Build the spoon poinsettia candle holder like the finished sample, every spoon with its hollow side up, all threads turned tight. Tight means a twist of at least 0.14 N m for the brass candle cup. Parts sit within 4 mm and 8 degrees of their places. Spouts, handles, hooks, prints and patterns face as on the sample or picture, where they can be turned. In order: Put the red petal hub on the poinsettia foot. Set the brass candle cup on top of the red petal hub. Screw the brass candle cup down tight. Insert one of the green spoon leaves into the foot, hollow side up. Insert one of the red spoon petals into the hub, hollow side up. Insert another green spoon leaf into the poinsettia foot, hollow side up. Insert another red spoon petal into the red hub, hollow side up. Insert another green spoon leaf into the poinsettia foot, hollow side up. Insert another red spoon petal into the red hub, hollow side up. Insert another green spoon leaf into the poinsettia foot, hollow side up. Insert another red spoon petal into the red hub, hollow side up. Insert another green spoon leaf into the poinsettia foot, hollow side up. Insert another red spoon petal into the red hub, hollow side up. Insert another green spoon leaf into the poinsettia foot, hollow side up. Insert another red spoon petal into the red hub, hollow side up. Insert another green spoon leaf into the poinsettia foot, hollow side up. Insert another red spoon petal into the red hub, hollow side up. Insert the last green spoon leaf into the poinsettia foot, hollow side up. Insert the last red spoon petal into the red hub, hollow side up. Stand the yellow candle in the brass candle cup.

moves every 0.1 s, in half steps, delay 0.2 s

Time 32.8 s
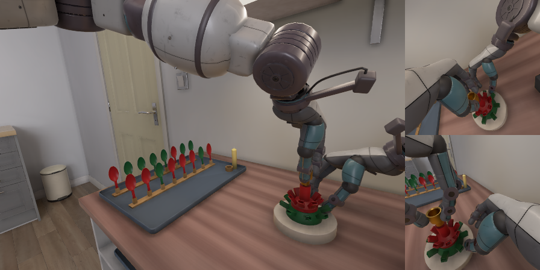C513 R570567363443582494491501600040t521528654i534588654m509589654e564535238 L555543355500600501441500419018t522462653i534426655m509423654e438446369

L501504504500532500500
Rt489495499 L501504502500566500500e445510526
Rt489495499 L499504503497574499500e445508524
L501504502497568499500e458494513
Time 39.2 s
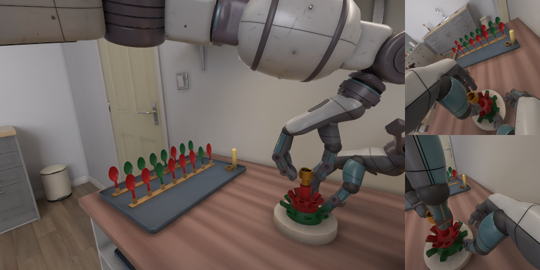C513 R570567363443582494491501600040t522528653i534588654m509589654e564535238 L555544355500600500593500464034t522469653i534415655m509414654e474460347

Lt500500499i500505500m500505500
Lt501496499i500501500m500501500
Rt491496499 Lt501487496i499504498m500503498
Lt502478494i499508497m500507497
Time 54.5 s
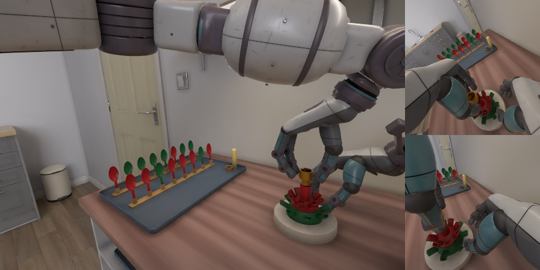C513 R570567363443582494491501600040t522528653i534588654m509589654e563535238 L555545356501600500576500435035t521470653i534415654m509414654e468463353

L500504500t500496500i500503500m500503500
Lt500495500i500504500m500505500
Lt500495500i500504500m500505500
Lt500496500i500505500m500505500
Lt500501500i500505500m500505500
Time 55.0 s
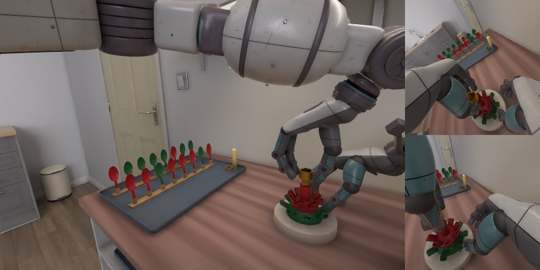C513 R570567363443582494491501600040t522528653i534588654m509589654e563535238 L555545355500600500576500435029t522467653i534417654m509417654e468464353

Lt500497499i500501500m500501500
Lt501486496i499504498m499504497
L501504502500506500500t502476493i499508497m499508496
L501504504500532500500t503471490i498511496m499511495e486478509
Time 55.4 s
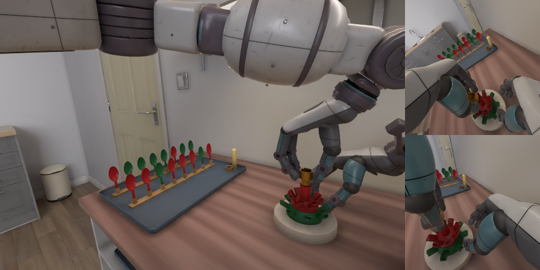C513 R570567363443582494491501600040t522528653i534588654m509589654e563535238 L555545355500600500576500435022t522465653i534422654m509422654e468464353

L499502504500562500500t503469489i498512496m499512495
L500502506500586500500t503471489
L500502506498600501500i498513496m500512495e430462544
Rt491496499 L500500506498606501500t502473490m500511496
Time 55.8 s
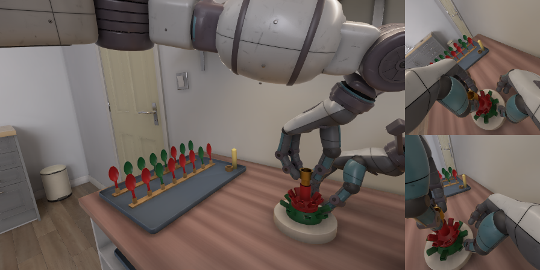C513 R571567363443582494491501600039t523528653i534588654m509589654e563534238 L555545355500600500552500415017t522461652i533423653m508424653e462458357

L502500506500608500500t502475491i499512496e407470551
L502500506499610498500t501477492i499511497m500510496e401478551
Rt491496500 L501500504497608499500t501478493i499509497m500509497
L503500503497604499500t501480494i499508498m500508497e403506546
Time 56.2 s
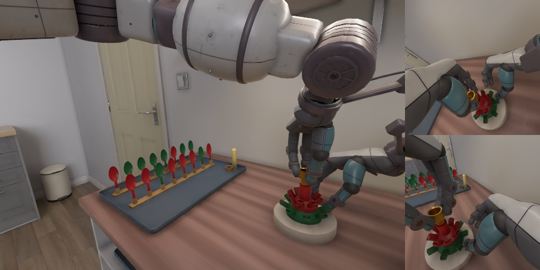C513 R570567363443582494491501600040t522528653i534588654m509589654e563535238 L555545355499600500487500401017t522461652i533424654m508424653e450453365

L503502501497600497500t501483495i499507498m500507497e417506535
L503502501497588497500t501484495i499506498e436496523
L503502501497574497500t501485496i499505499m500506498e456494514
Rt491497500 L504502501497566499500
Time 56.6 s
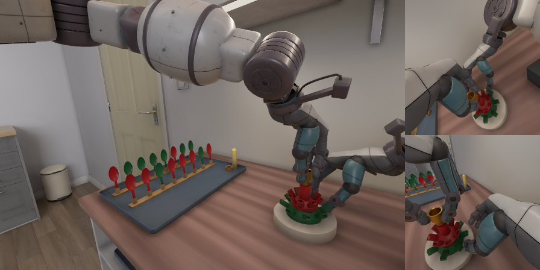C513 R570567363443582494491501600041t522527653i534588654m509589654e564535238 L555545356499600501421499438017t521461653i534424654m509423654e431452373

L504502501497560499500t502485495i499506498
Rt491498500 L504502501497556499500t502485496i499505498
L504502501497554499500
Rt492498501 L504502499497552499500
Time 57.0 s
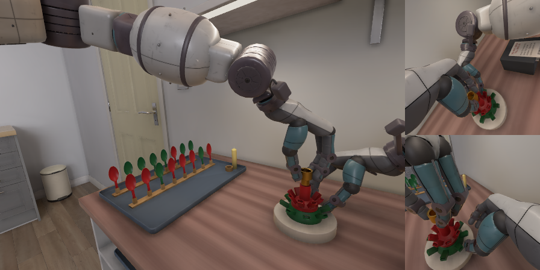C513 R570567363443582494491501600041t522527653i534588654m509589654e563535238 L555545356499600501401500484018t521462653i534424654m509423654e424453376

L506502498500554500500e490592516
Rt492499500 L506502498500560500500e502620512
Rt492499500 L504500501498564501500t502484495m500505498e511628503
L504500501498564501500e527620491
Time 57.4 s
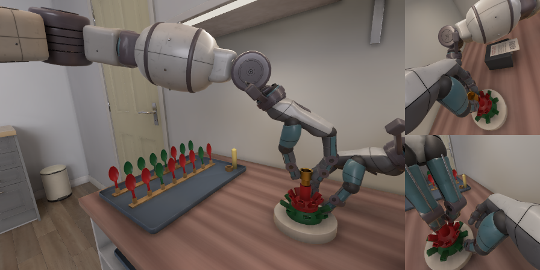C513 R570567363443582494491501600040t522527654i534588654m509589654e563535238 L555545355500600501403500524018t521462653i534424654m509424654e421466379

L504502501498564501500e541592483
L504502501499560503500
L504502501501538502500t501483495
L504502499501514502500t501482495i499506498m500506497
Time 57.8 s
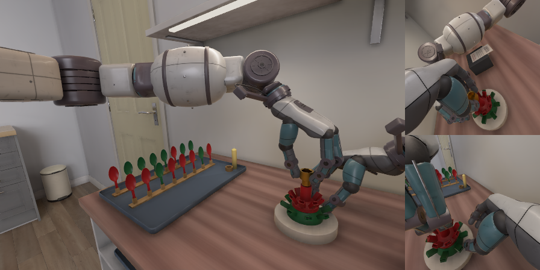C513 R570567363443582493491502600041t522527654i534588654m509589654e564535238 L555545355501600500425501566018t522462653i534424654m509424654e426489378

L502500499i498507498
Rt492499499
Lt501486496i499505498m499505498
L504502499t500495499i500502500m500502500
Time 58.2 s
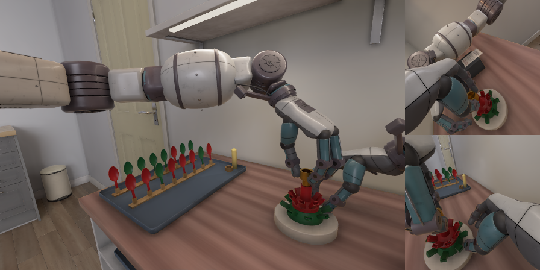C513 R571567363443582493491501600040t522527654i534588654m509589654e564535238 L555545355501600500437501578018t522462653i534423654m509423653e430492376

L506502498t500501500i501500500m501500500
Li500499500m500499500
Lt500500499
Li500498500m500498500
L503504501501494502500t500501500i500497500m500496500
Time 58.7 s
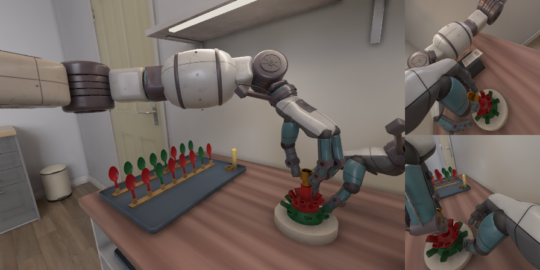C513 R570567363443582493491501600041t522527653i534588654m509589654e563535238 L555545355501600500437500578021t522465653i534423654m509423654e431492376

L503502501500468500500t500504500i500494500m500493500
L503502501500442500500t500505500e449472518
Rt492500500 L501502502498434501500t499504500i500496501m500496501e447450519
L501500502499434498500t499501500
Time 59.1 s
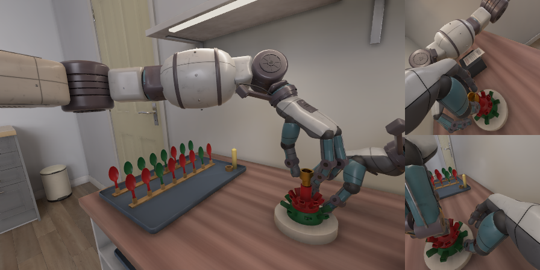C513 R571567363443582493491501600041t522527653i534588654m509589654e563535238 L556545355500600500430500571028t522467653i534419654m509419654e429491377

L501502502499436498500
L501502502499436498500t500499500i500499500e479454507
L501504504500438500500e494444502
L503502503500440500500e499444498
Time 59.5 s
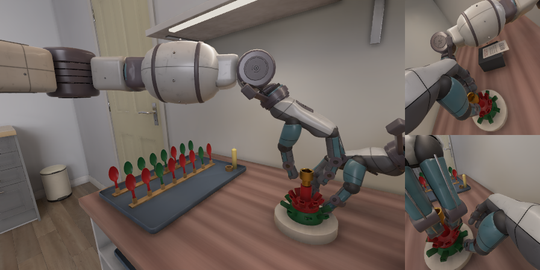C513 R571567362443582493491501600040t522528653i534588654m509589654e563535238 L556545355500600500405500530035t521470653i534415655m509415655e420481380

L503502501500438500500
L503502501500434500500
L501506502500430500500
L503502503502424499500e544488486
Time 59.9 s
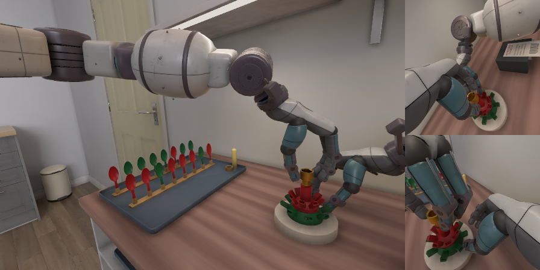C513 R571567363443582493490501600040t522528654i534588654m509589654e563534238 L556545355500600500401500484035t521470653i534414655m509415655e420471380

L503502503503412501500
L503502503503402501500e579494472
Rt493500499 L503506501501396504500e591500464
L503504503501394504500e603504454
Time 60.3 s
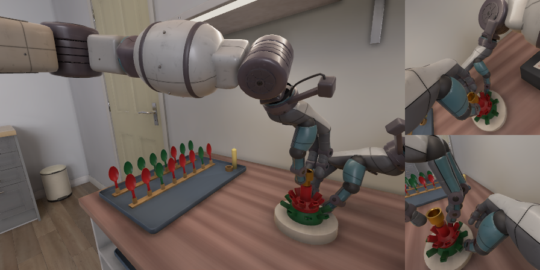C513 R570567363443582493490501600040t522527654i534588654m509589654e564535238 L556545355501600499433500426035t521470653i534414655m509415655e432470376

L503500503503394503500
L500506500501394504500e600506445
L500506500501394504500e594488440
L500502500502400506500e589466436
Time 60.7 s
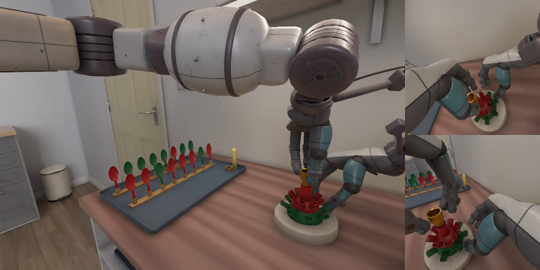C513 R570567363443582493491501600040t522527653i534588654m509589654e563535238 L555545355502600499505499400035t521470653i534414655m509415655e452472366

L500502500500416506500e573456441
L500500500499438504500e554454451
L501502502499466503500
Rt492500500
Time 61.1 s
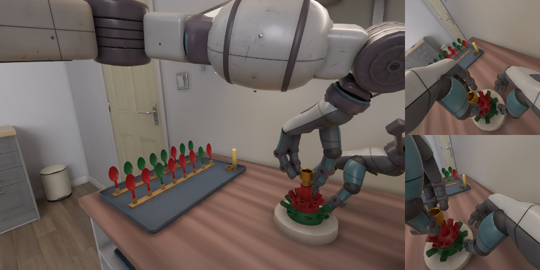C513 R571567363443582493491501600040t522527653i534588654m509589654e563535238 L555545355501600500562499421035t521470653i534414655m509415655e464466357

hold
hold
Lt500498500i500502500m500503500
Rt492501500 Lt500495500i500505500m500505500
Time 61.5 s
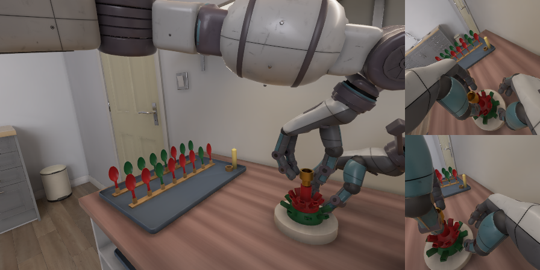C513 R570567363443582493491501600040t522527653i534588654m509589654e564535238 L555545355500600500573500431035t521470653i534414655m509415655e468463354

Li500505500m500505500
Lt500496500i500505500m500505500
Lt500497500i500505500m500504500
Lt500499500i500501500m500501500
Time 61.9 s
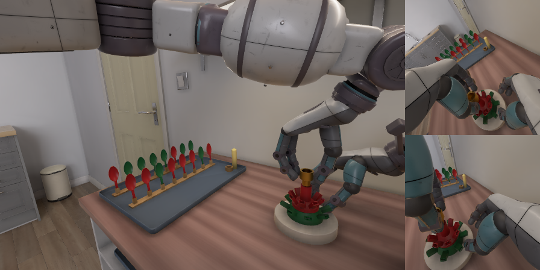C513 R571567362443582493491501600040t522528653i534588654m509589654e564535238 L555545355500600500573500431027t521466653i534418655m509419655e468463354

L501502504t501490498i499504499m500504498
Lt502480494i499508497m499508496
Lt502476492i498510496m499510495
L501502504
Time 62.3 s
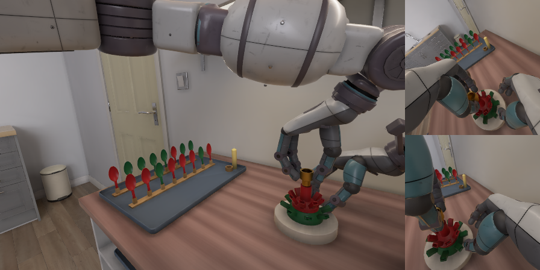C513 R571567362443582493491501600040t522528653i534588654m509589654e564535238 L555545355500600500573500431019t522463653i533423654m509424653e468463354

Lt502476492i498511497m500511496
Rt491499499 Lt503474491i499512496
Lt503475491
Lt502476492i499511497m499510496
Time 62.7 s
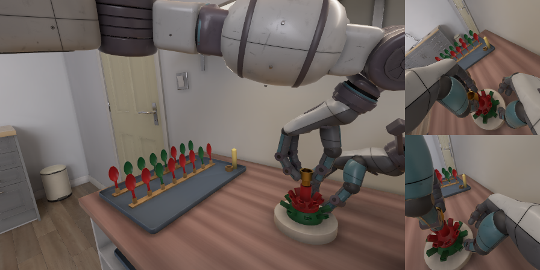C513 R571567362443582493491501600040t522528653i534588654m509589654e564535238 L555545355500600500573500431017t522462653i533424654m509425653e468464354

L501502504500508500500t502479493i498509497m499509496
L501502504500536500500t502480494i498508498m500508497e483480512
Rt491500500 L502502506500566500500t502483495m500507498
L502502506500588500500t501484495i499507498m500506498e444460535
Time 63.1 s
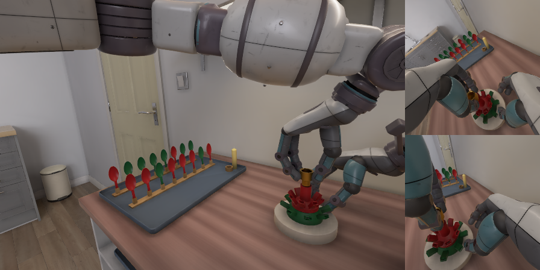C513 R570567363443582494491501600040t522528653i534588654m509589654e564535238 L555545355500600500564500423017t521462653i533424654m508425653e466462355

L502502506500602500500t501485496i499506498m500506498
L501502504499606498500t501486496m500505498e415464548
L501502504497606499500t502487496i499505498
Rt492499500 L503502503497606499500t502487497e405488550
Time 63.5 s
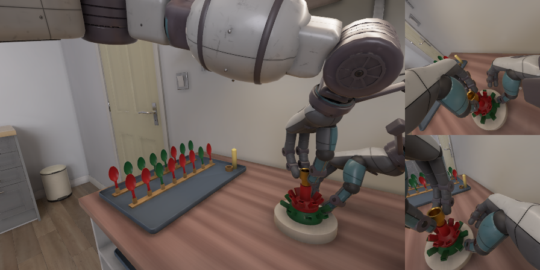C513 R570567362443582494491501600039t522528653i534588654m509589654e563535238 L555545355499600501509501400018t521462653i533424654m509424654e457456361

L503502501497606499500
L503500501497602499500t502484495i499507498m500506497e407506543
L503502501497596497500t501483495e419510534
L503502501497584497500t501484495e440498521
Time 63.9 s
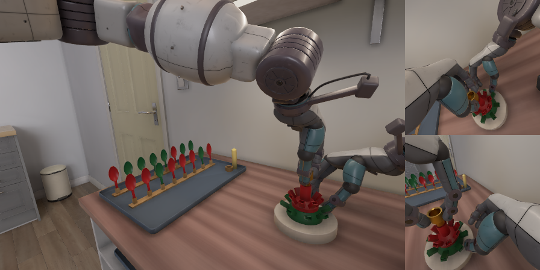C513 R570567363443582494491501600040t522528653i534588654m509589654e563535238 L555545355498600501429499429018t522462653i533423654m509424654e434453372

L503502501497570497500i499508498m500507497e461490510
Rt492499499 L504502501497564499500t502484495
L504502501497560499500m499508497
L504500501497556499500
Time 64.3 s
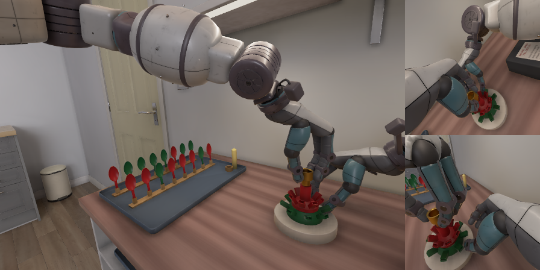C513 R570567363443582493491501600040t522528653i534588654m509589654e564535238 L555545355500600501404500472018t521462653i534423654m509424654e426452375

L504500501497552499500e487552517
L504500501498552501500e485584518
L504500501500556500500e492612515
L504500501500562500500i499507498m500506498e504624507
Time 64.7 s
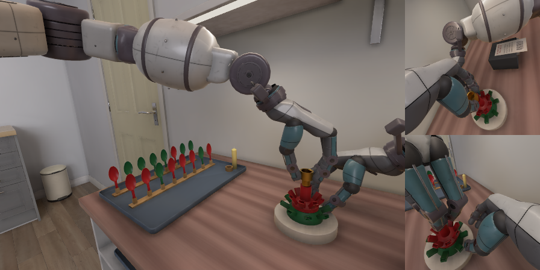C513 R570567363443582493491501600041t522527653i534588654m509589654e563535238 L555545355500600500402500518017t521462653i534424654m508425653e421464379

L503500501498566501500e520622496
Rt493500500 L503500501498566501500e536598486
L503502501501564502500t502485496i499506498
L503500501501552502500t501485496
